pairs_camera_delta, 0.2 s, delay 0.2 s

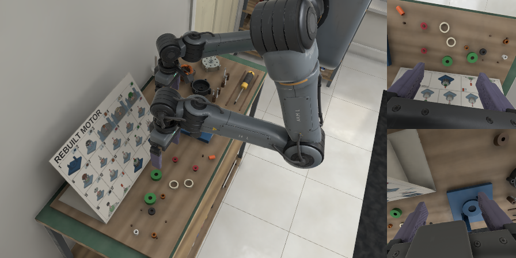R -91 -122 1283, -6 63 77, 46 -67 58, 94. L -83 68 1084, -6 63 77, -47 67 -58, 94. Base. Camera 1087, 6 -63 -78

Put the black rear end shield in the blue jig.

R: position x=+39 y=-26 z=+61 rotation rx=-0.9 ry=+9.0 rz=+11.1 grip=-3 | L: position x=-29 y=+43 z=+54 rotation rx=-1.4 ry=+14.5 rz=+17.6 grip=-49 | base forward=+0 left=+0 turn_left=+0.0
